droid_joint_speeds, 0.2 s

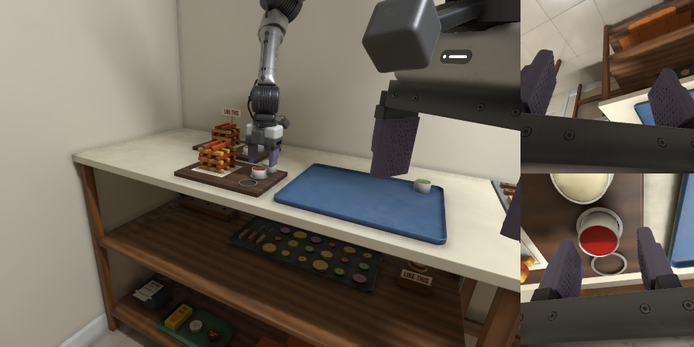R joints 44 61 -109 95 48 -39 -156, 293 -400 74, 0 0 -100, -58 81 0, 56. L joints 29 36 -44 104 46 -100 44, 461 229 266, 0 0 -100, 0 -100 0, 94. Torso joints 671. Base. Camera 680 353 346, -42 -84 -35, -90 44 4

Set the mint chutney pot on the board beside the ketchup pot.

[-0.26, 0.16, 0.06, 0.61, -0.69, -0.28, 0.66, 0.38, 0.01, -0.01, 0.00, -0.01, 0.00, 0.00, 0.00, 0.00, 0.000, 0.000, 0.000, 0.00]
